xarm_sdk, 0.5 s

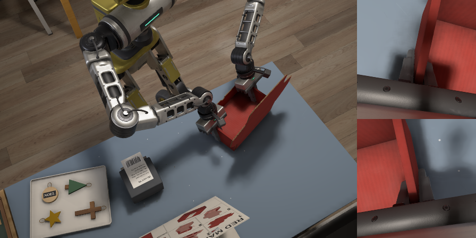R 510 -101 20, 46 -2 -89, -4 -100 0, 9. L 516 129 22, 46 -1 -89, -2 -100 0, 10. Base. Camera 791 -609 1235, -33 34 -88, 76 65 -4
right.set_servo_cartesian([510.5, -101.5, 20.3, 179.8, -27.2, -2.0])
right.set_gripper_position(70)
left.set_servo_cartesian([515.8, 128.5, 21.7, -179.8, -27.5, -1.4])
left.set_gripper_position(74)
base.move(0.0, 0.0, 0.0)

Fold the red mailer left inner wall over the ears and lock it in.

right.set_servo_cartesian([511.6, -100.9, 9.3, 179.7, -27.9, -2.0])
right.set_gripper_position(42)
left.set_servo_cartesian([522.1, 133.1, -3.7, -178.2, -27.7, -1.4])
left.set_gripper_position(59)
base.move(0.1, 0.0, 0.0)
